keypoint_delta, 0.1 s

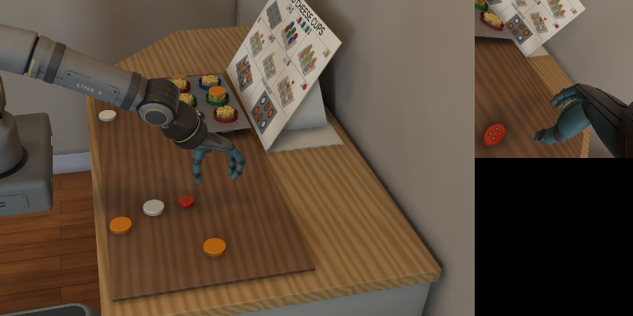R -22 690 927, 0 100 0, 93 0 37, 54, tips 13 6 105, 18 72 106, 3 73 105. Base. Camera 788, 2 57 82, 100 -3 0

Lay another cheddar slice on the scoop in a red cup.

R501504438494500505506500497t500500500i500500500m500500500 B500500500
